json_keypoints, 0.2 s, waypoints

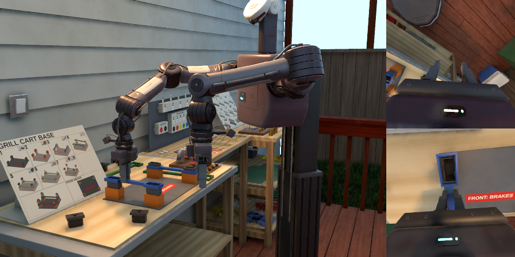R 600 -100 99, 0 0 -100, -71 -70 0, 15. L 438 305 195, 0 0 -100, 25 97 0, 52. Base. Camera 847 1399 564, -32 -93 -18, -94 33 0
{"right": {"points": [599.7, -100.2, 218.9, 612.0, -87.8, 98.9, 587.0, -112.6, 98.9]}, "left": {"points": [438.1, 304.8, 315.4, 447.5, 339.5, 195.3, 429.0, 269.5, 195.4]}, "base": [0.0, 0.0, 0.000]}

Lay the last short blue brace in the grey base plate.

{"right": {"points": [599.3, -100.8, 207.5, 609.5, -90.5, 87.5, 588.8, -111.1, 87.5]}, "left": {"points": [437.4, 304.9, 315.6, 446.8, 339.6, 195.6, 428.4, 269.6, 195.7]}}
